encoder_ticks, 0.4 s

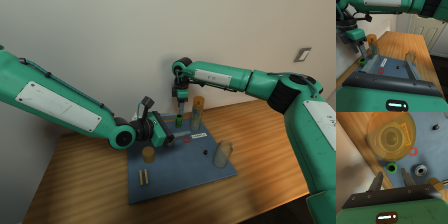R joints 99 30 -95 79 -83 92 -34, 687 -175 134, 0 -1 -100, -99 14 0, 54. L joints 134 11 -138 126 141 34 155, 489 -118 207, 34 -89 -30, -94 -31 -14, 80. Torso joints 615. Camera 141 -16 531, 79 -14 -60, -17 -99 0
3169,2392,970,2944,1098,3089,1664,54,3568,2171,479,3476,3652,2437,3813,80,615

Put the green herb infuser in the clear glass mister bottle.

3164,2390,968,2942,1097,3084,1684,54,3316,2176,559,3419,3481,2517,3818,80,615
